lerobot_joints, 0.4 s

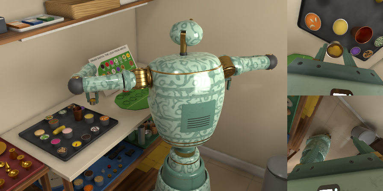R joints 36 87 -44 128 107 -95 70, 339 -389 92, 0 0 -100, 0 -100 0, 110. L joints 71 89 -71 111 117 -100 20, 380 476 126, -1 0 -100, 54 84 0, 49. Torso joints 303. Base. Camera -1211 535 994, 85 -21 -47, -25 -97 -3
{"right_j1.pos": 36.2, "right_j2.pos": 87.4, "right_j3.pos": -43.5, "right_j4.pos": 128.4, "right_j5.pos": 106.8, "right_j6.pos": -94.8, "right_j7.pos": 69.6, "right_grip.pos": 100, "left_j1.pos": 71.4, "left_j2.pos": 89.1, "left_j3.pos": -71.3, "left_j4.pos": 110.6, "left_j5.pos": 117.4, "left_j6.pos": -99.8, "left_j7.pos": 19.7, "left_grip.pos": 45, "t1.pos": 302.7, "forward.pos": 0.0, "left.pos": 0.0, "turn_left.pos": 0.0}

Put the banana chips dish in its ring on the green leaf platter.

{"right_j1.pos": 36.0, "right_j2.pos": 87.3, "right_j3.pos": -43.6, "right_j4.pos": 128.2, "right_j5.pos": 106.6, "right_j6.pos": -94.6, "right_j7.pos": 69.4, "right_grip.pos": 100, "left_j1.pos": 80.6, "left_j2.pos": 74.4, "left_j3.pos": -78.2, "left_j4.pos": 112.0, "left_j5.pos": 116.9, "left_j6.pos": -105.6, "left_j7.pos": 37.5, "left_grip.pos": 36, "t1.pos": 304.0, "forward.pos": 0.1, "left.pos": -0.2, "turn_left.pos": 0.0}
